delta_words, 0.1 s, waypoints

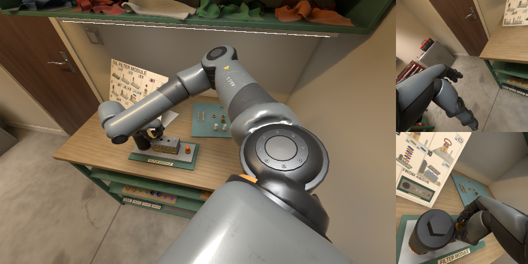R -196 502 430, 1 100 0, 74 0 67, 19, tips 17 27 124, 25 63 125, 6 64 126, -13 41 63. L -548 368 47, 0 100 0, 74 0 -67, 96, tips 17 13 122, 29 -106 123, 6 -107 125, -18 -107 121. Base. Head -48 48. Camera 622, 0 74 67, 100 0 0

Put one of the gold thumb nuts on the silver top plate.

R near 1 ccw 30 open 6t500497500i500503500m500503500r500500500 L right 0 B500500501 E502500
